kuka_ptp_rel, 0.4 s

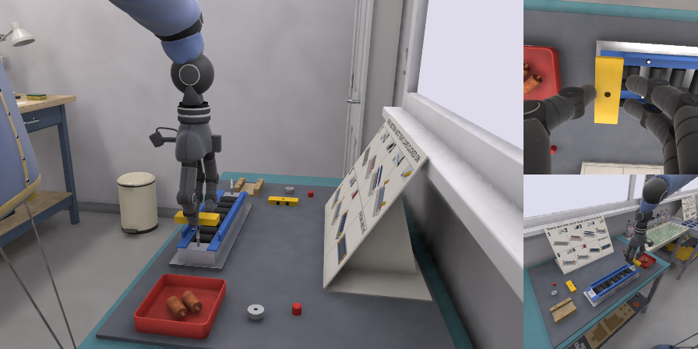R joints 122 39 -117 128 -70 15 99, 602 -175 127, 0 0 -100, 23 97 0, 32, tips 0 -28 176, 15 27 178, -15 26 178. Torso joints 581. Base. Camera 665 -941 442, 8 95 -30, 100 -8 1

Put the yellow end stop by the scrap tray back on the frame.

PTP_REL {A1 -0.72, A2 -0.30, A3 -0.17, A4 0.18, A5 0.18, A6 -1.26, A7 0.41}
GRIP(17.4)
